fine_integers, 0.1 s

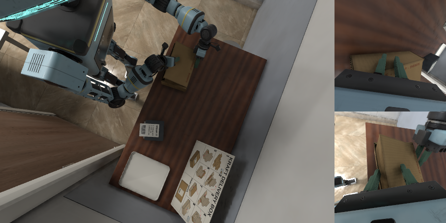R 428 63 120, 35 56 -75, 92 -5 39, 56. L 575 86 64, -2 -57 -82, -5 -82 57, 22. Base. Camera 504 -337 1127, -2 9 -100, 96 28 0
42758,6288,12003,-19107,-20692,-10471,5588,57474,8594,6366,25377,-719,-106,2208,0,0,0

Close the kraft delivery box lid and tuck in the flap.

42591,6280,11759,-19146,-20462,-10028,5558,57472,8574,6316,25376,-716,-114,2208,0,-2,0
